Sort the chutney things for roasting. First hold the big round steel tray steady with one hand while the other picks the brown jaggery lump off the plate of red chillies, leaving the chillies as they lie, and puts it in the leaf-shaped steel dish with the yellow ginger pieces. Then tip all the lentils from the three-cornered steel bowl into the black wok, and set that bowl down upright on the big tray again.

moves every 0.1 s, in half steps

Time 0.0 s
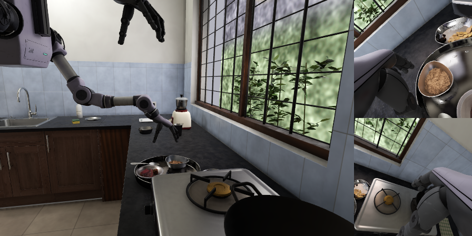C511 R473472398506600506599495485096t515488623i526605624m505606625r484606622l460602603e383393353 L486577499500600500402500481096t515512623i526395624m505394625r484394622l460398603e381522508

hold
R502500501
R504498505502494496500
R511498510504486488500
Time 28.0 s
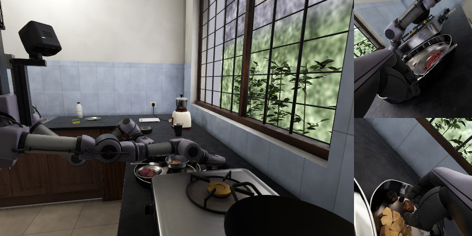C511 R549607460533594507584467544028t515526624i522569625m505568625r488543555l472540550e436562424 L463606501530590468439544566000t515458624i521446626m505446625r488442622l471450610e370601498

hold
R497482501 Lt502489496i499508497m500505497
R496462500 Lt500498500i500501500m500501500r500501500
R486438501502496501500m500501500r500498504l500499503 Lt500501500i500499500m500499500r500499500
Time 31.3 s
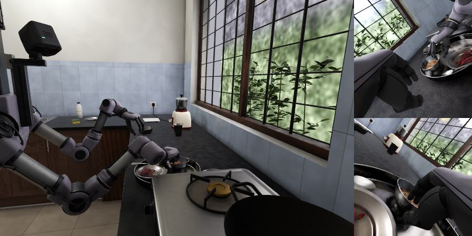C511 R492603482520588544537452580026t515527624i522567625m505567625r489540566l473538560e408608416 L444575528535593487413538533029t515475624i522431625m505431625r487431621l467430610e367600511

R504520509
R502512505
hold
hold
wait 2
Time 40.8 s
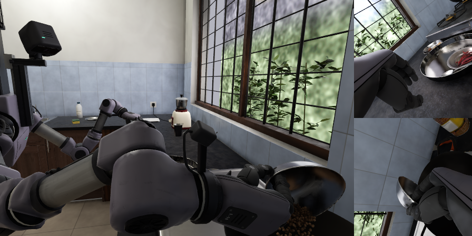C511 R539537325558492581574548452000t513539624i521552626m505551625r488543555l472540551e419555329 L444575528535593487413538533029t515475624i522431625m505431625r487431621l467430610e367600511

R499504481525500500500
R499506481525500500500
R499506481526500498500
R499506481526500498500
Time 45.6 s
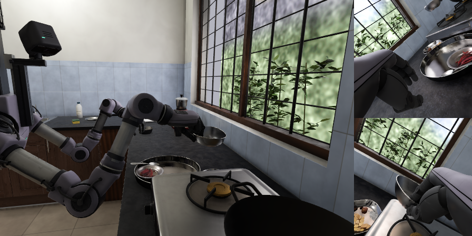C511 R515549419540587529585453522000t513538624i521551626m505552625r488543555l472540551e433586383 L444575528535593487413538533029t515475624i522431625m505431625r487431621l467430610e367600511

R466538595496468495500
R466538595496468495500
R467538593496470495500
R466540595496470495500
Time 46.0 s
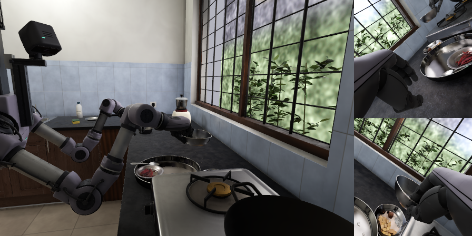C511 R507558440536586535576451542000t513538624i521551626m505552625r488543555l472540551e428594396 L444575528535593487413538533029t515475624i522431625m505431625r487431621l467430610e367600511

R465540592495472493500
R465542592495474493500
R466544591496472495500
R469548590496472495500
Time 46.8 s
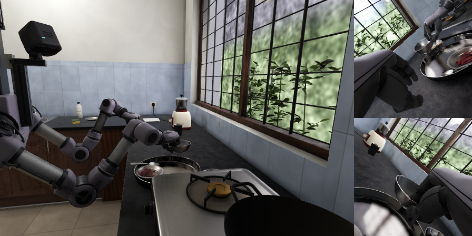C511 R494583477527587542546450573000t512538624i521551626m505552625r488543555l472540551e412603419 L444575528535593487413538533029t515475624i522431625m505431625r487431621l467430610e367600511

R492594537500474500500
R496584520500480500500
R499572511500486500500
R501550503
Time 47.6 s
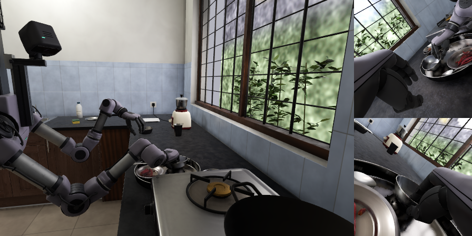C511 R493605482521587545536450579000t512538624i521551626m505552625r488543555l472540551e407609415 L444575528535593487413538533029t515475624i522431625m505431625r487431621l467430610e367600511

hold
hold
Rt507531486i499484493m500487493
Rt502511497i500494498m500496498
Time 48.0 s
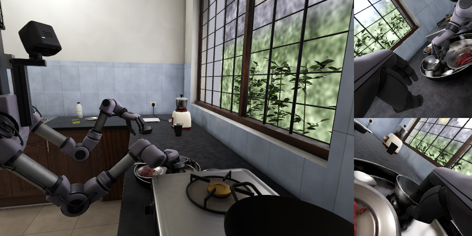C511 R493605482521587545536450579000t513538624i521551626m505552625r488543555l472540551e407609415 L444575528535593487413538533029t515475624i522431625m505431625r487431621l467430610e367600511

Rt500499500i500501500m500501500
hold
Rt500500499i500501500
Rt500501499i500505501m500501499
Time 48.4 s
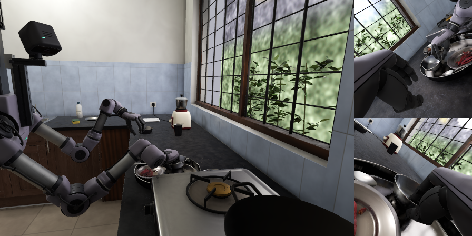C511 R493605482521587545536450579002t512535625i521550626m505553625r488543555l472540551e407609415 L444575528535593487413538533029t515475624i522431625m505431625r487431621l467430610e367600511

Rt500499499i501508501m500503499
Rt501496500i501512500m500507500r500499503l500499502
Rt502491500i502517499m500510501r500499505l500499504
Rt502490500m500511501r500499506l500499504
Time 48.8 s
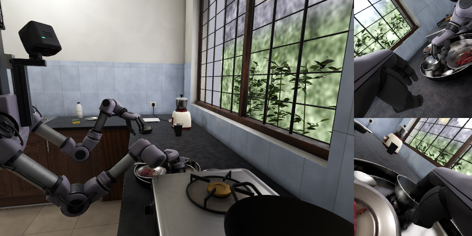C511 R493605482521587545536450579019t514529624i522564625m505562625r488542559l473539554e407609415 L444575528535593487413538533029t515475624i522431625m505431625r487431621l467430610e367600511

Ri501509499m500509500r500499506l500499505
Rt501497500r500499505l500499504
Rt501500500l500499504
Rr500499502
R500498500
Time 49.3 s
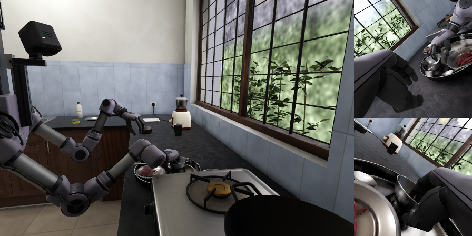C511 R493605482521587545536450579030t515524624i522569625m505569625r489541565l473538559e407609415 L444575528535593487413538533029t515475624i522431625m505431625r487431621l467430610e367600511

R497486494
R492472485
R488454471
R482440461497498501500
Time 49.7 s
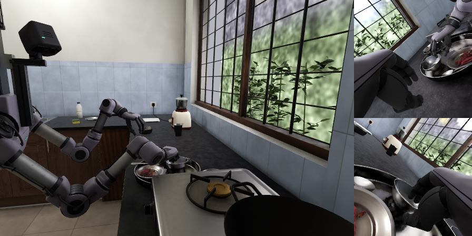C511 R491599478521587545536450579030t515525624i522569625m505569625r489540566l473538559e408609413 L444575528535593487413538533029t515475624i522431625m505431625r487431621l467430610e367600511

R475432448495498502500
R470432441493500505500
R466438439490500506500
R466440439490498506500
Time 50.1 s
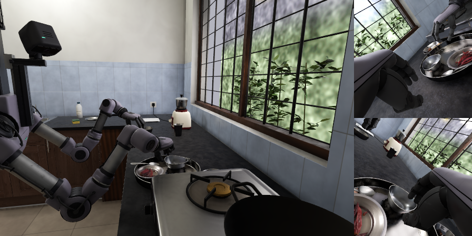C511 R484585466519589541537455581030t515525624i522569625m505569625r489540566l473538559e413608406 L444575528535593487413538533029t515475624i522431625m505431625r487431621l467430610e367600511

R467442442490498506500
R472448447491500504500
R480462460494500503500
R486476475495498504500
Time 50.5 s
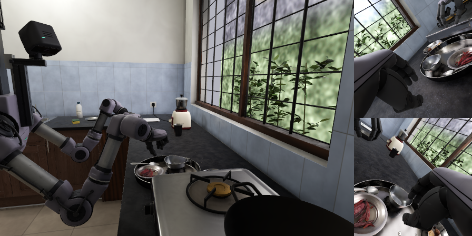C511 R478574454516592535538461584030t515525624i522569625m505569625r489540566l473538559e419604396 L444575528535593487413538533029t515475624i522431625m505431625r487431621l467430610e367600511

R493488487
R499496497
R500500500500500500500
hold
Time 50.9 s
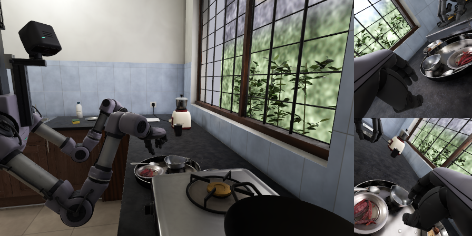C511 R477572453515593534538463585030t515525624i522569625m505569625r489540566l473538559e421603394 L444575528535593487413538533029t515475624i522431625m505431625r487431621l467430610e367600511

R500500500
hold
hold
hold
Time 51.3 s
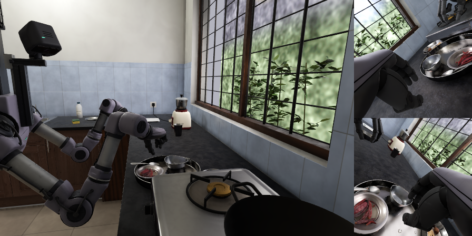C511 R477572453515593534538463585030t515525624i522569625m505569625r489540566l473538559e421603394 L444575528535593487413538533029t515475624i522431625m505431625r487431621l467430610e367600511

hold
hold
hold
hold
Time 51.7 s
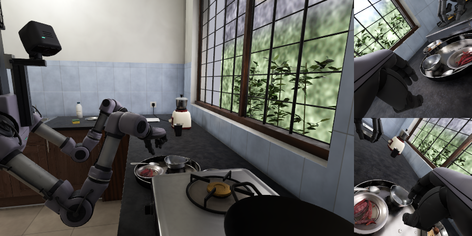C511 R477572453515593534538463585030t515525624i522569625m505569625r489540566l473538559e421603394 L444575528535593487413538533029t515475624i522431625m505431625r487431621l467430610e367600511

done
